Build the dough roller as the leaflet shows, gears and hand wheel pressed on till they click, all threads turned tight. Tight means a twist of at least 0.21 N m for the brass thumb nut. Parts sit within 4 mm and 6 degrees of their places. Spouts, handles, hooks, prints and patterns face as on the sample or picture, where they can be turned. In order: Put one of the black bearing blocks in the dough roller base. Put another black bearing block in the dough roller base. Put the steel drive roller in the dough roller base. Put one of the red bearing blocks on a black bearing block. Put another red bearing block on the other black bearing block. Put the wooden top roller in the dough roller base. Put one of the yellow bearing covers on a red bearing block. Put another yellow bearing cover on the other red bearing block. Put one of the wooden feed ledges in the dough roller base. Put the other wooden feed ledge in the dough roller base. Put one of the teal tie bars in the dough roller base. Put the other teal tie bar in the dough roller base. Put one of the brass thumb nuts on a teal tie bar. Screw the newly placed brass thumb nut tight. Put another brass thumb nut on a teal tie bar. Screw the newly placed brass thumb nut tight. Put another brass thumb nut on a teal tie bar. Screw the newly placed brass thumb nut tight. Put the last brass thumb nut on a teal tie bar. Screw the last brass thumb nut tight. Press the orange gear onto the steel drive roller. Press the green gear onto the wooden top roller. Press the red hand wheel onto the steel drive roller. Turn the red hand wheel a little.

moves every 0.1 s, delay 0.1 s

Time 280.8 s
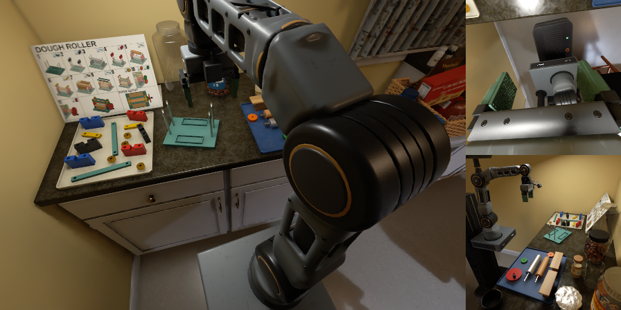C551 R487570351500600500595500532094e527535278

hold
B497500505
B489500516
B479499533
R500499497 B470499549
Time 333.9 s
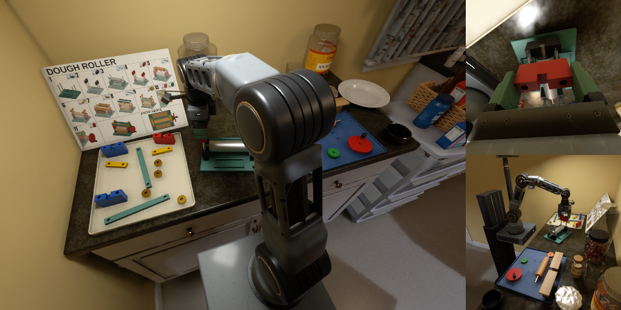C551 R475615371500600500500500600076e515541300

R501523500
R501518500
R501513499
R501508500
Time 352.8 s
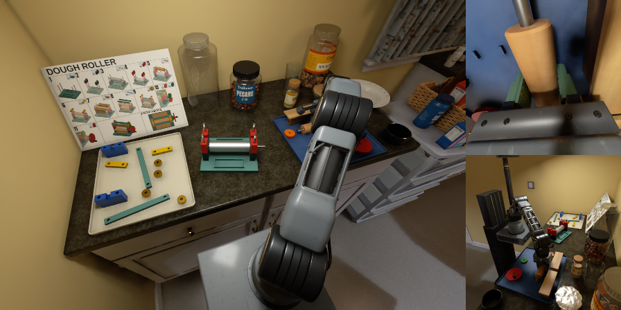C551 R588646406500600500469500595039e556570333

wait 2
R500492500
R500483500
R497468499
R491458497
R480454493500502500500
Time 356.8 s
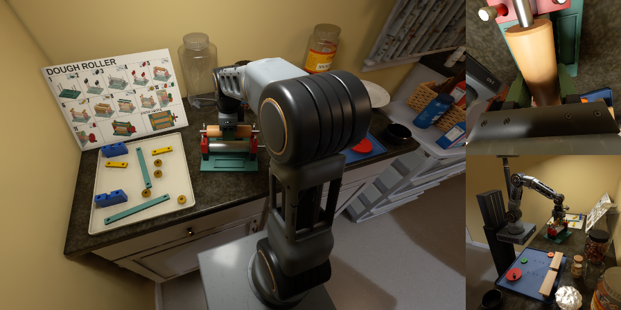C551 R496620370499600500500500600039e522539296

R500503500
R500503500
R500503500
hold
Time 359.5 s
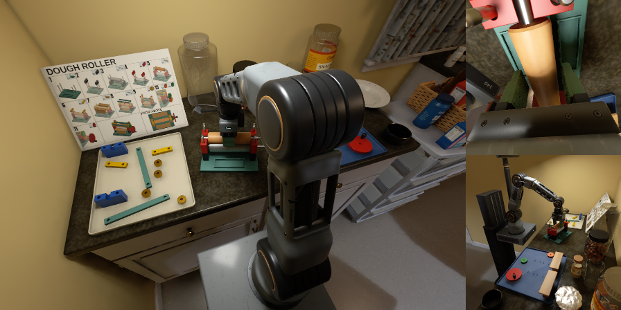C551 R496624370499600500501500600052e521540298

R480471501500511500500
R471479502500516500540
R466485503500518500540
R466489503500519500540
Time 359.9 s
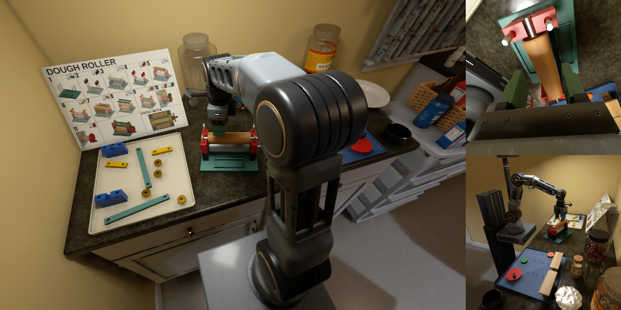C551 R488612371499600501516500599052e520539296

R466493502500519500540
R466495502499519500540
R466498502500518500533
R467500502500518500500
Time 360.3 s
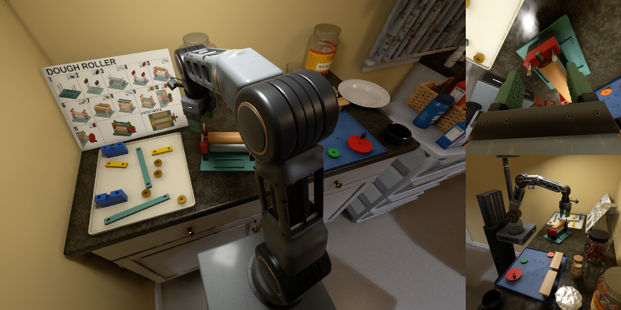C551 R473608372500600500543500590070e514541300

R467500502500519500500
R466501503500519501500
R466504503500519501500
R466508502500519500500
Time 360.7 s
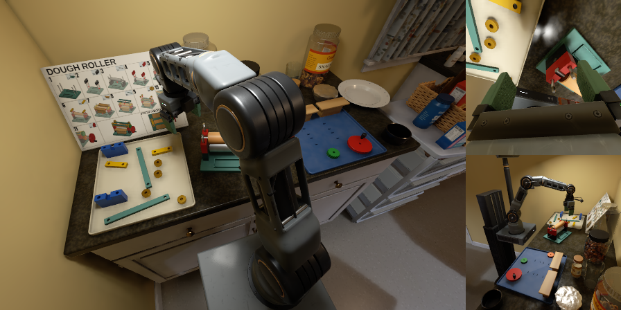C551 R459608373500600500566500575094e507545305

R466517502500518500500
R467527502500518500500
R469536502500518500500
R471541502500516501500
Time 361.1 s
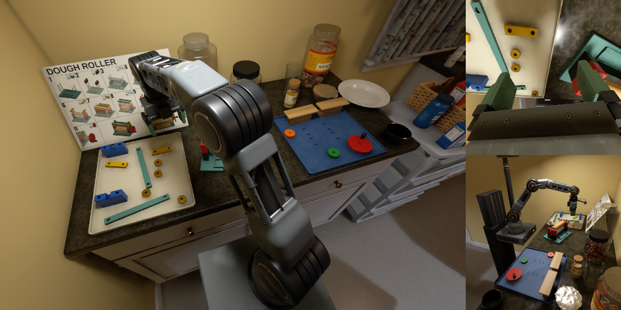C551 R444615374500600500584500553094e498552310

R476538502500513501500
R481532501500511500500
R488524501500507500500
R495518500
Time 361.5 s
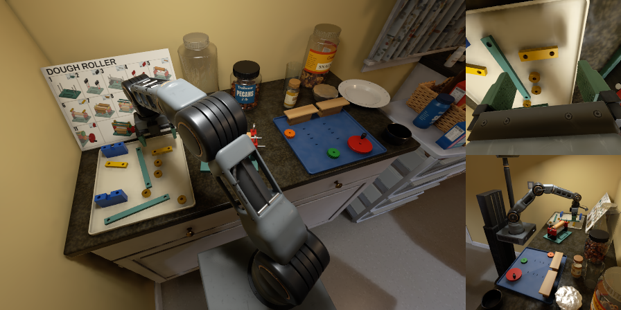C551 R433631374500600500594500535094e490561315

R499509500
R500503500
hold
hold
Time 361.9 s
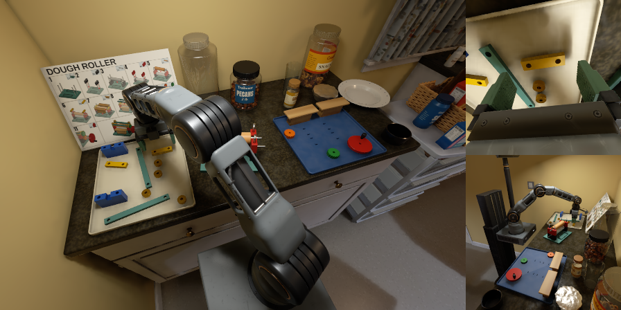C551 R432636374500600500595500533094e488563317

R500505500501501500500
R500512500
R500519500
R501523500
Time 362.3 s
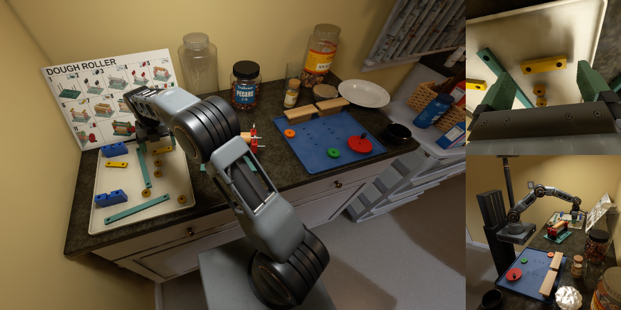C551 R432640374500600501595500532094e488563317

R501520500
R500514500
R500507500
hold
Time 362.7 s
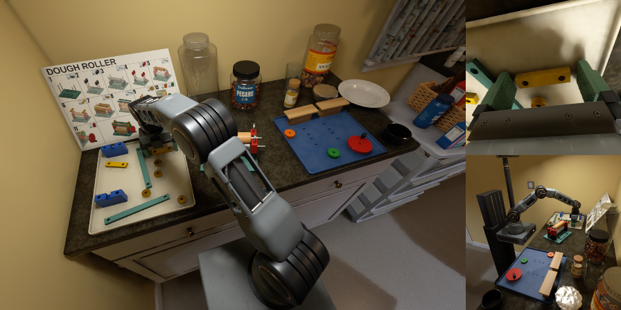C551 R432647375500600501595500532094e486566318

hold
R500500500500500500460
R500500500500500500460
R500500500500500500460
R500499500500500501460
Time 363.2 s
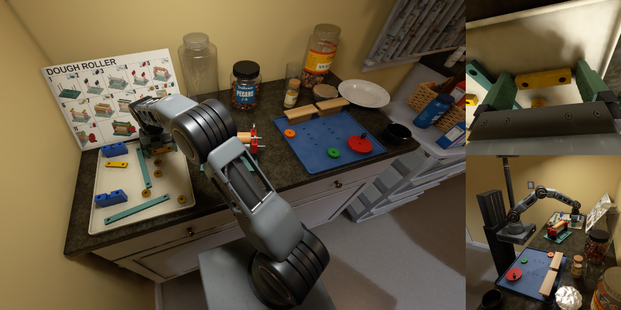C551 R432647375500600501595500532087e486566318

R500499500500500500460
R500500500500500500460
R500500500500500500490
R501500500500500500490
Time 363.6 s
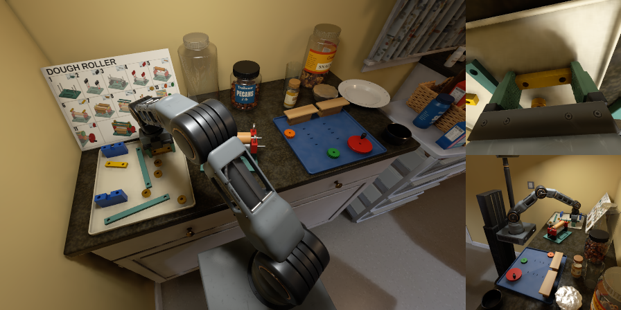C551 R431647375500600501595500532075e486566318

R501500500500500500490
R500500500
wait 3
R500492500
R502483500500499500500
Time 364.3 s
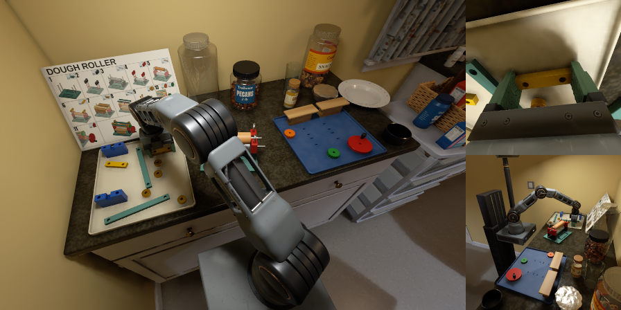C551 R432647375500600501595500532075e486566318

R508476499500494500500
R514473498500489500500
R519471498500484500500
R522470498500482500500
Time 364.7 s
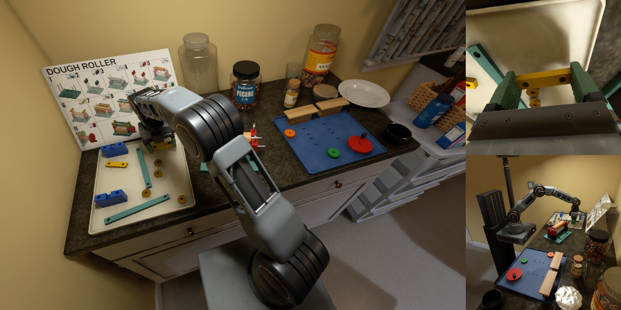C551 R435638374500600501592500540075e490561316

R523472498499481500500
R523476498499481500500
R523480498500481499500
R523483498500481499500
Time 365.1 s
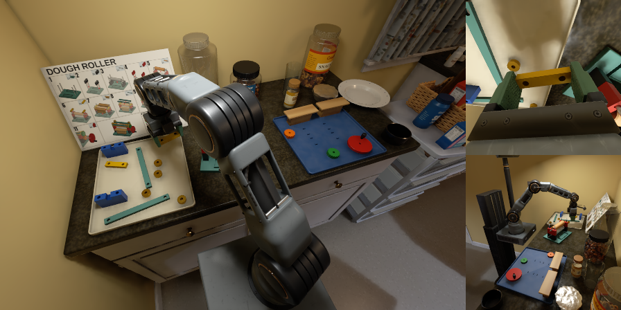C551 R444626373499600500577501564075e497553312

R523484498500481500500
R523484498500481500500
R523484498500481500500
R523485498500481500500
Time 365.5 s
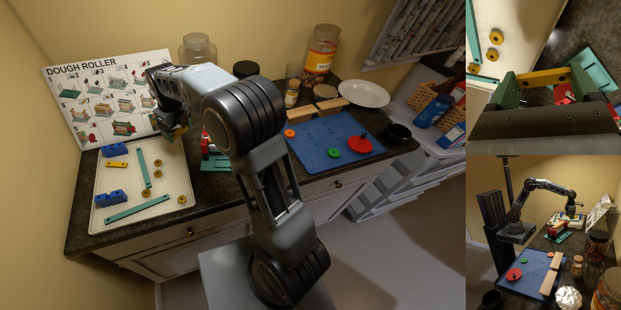C551 R454619372499600500556500583075e504548307

R523485498500481500500
R524484498500481500500
R523484498500481500500
R523485498500481499500
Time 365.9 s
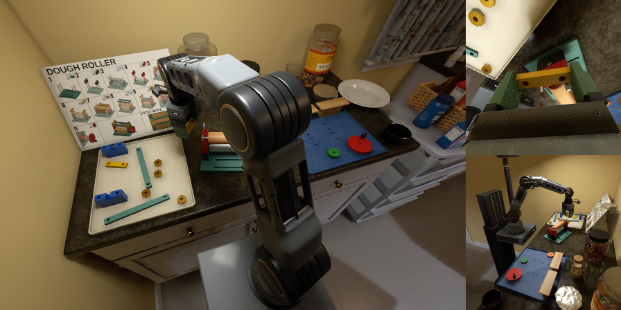C551 R466612371499600500526500596075e512543302

R521488498500483499500
R518492498500485500500
R512502499500490500500
R505510500
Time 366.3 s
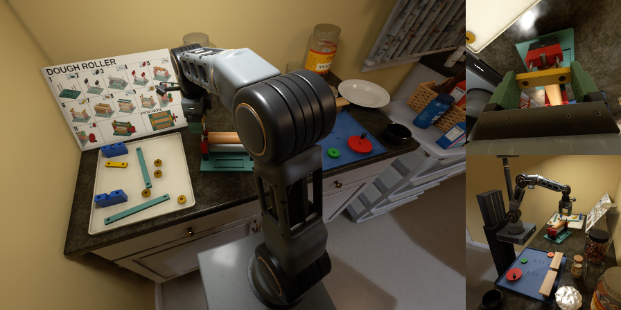C551 R473608370499600500504500600075e515541299

R501509500500499500500
hold
hold
hold
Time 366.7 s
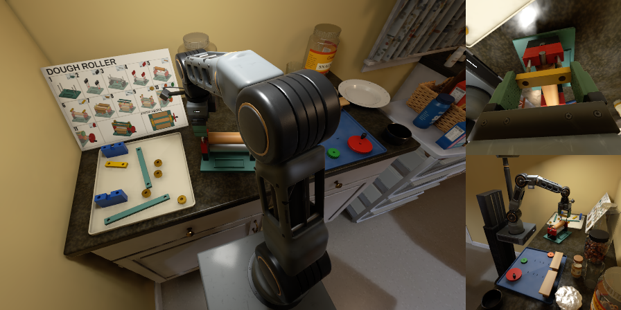C551 R475610370499600500500500600075e515541299

hold
R500502500500500501500
R500504500500500503500
R500505500500500503500
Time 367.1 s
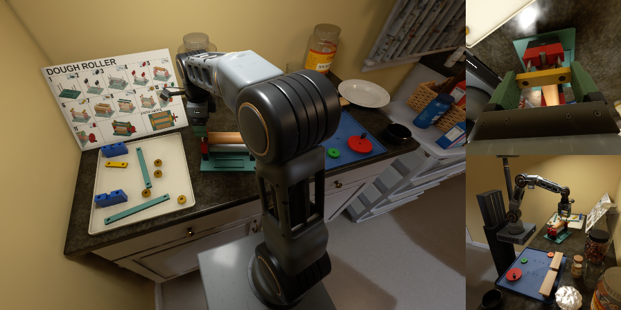C551 R475611370498600500500500600075e516541299

R500505500500500502500
R500505500
R500505501
R501505500
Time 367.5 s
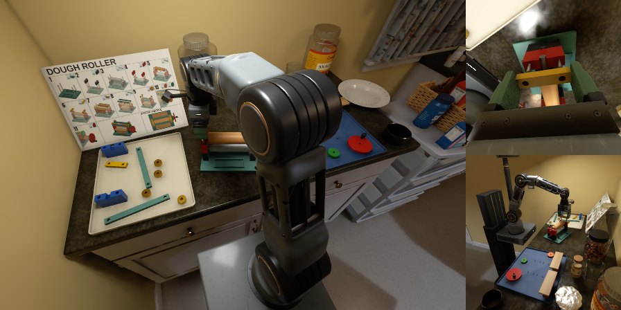C551 R475613370495600500500500600075e516541299

R501505500
R500505500
R500506500
R500506500
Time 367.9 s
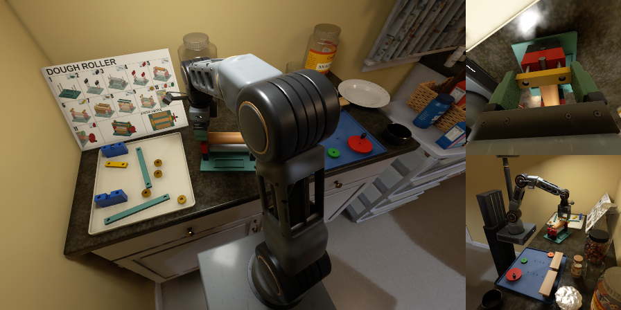C551 R475615370496600500500500600075e516541299

R500505500
R500505500
R500505500
R501505500
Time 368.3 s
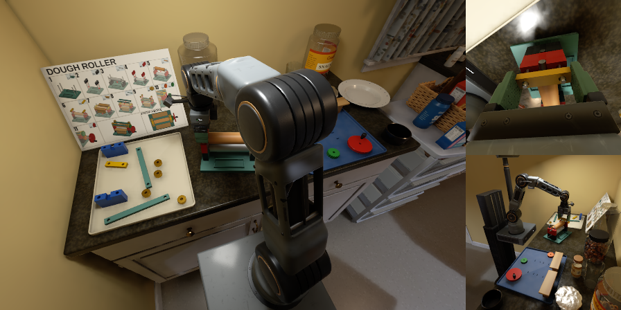C551 R475618370496600500500500600075e515541300

R501506500
R501506500
R501505500
R501505500
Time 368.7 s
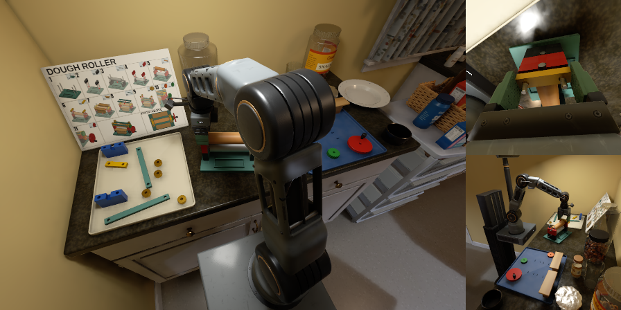C551 R475620370495600500501500600075e515541301

R501505500
hold
R501501500
hold
hold
R500500500
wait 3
R500500500500500500510
hold
hold
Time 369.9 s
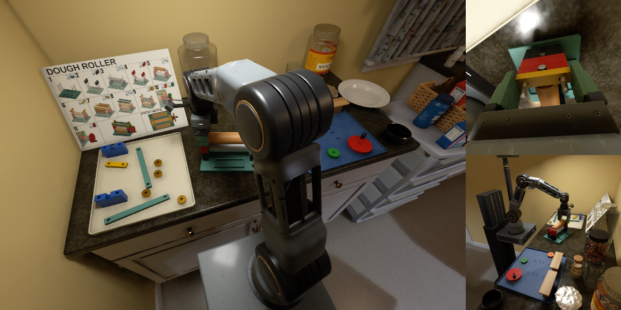C551 R475622370496600500500500600075e515542301

hold
hold
hold
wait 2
R501493500
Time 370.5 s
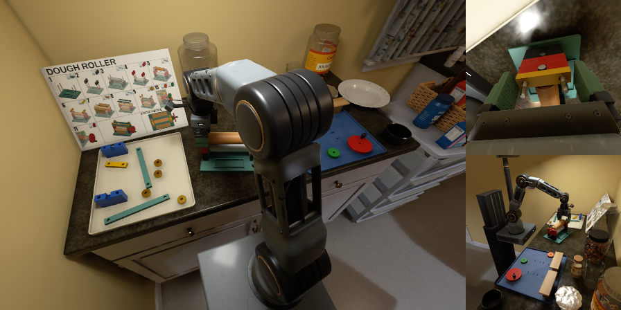C551 R475622370496600500500500600085e515542301

R500485500500499500500
R494477499500496499500
R485473498500492499500
R476475496500488498500
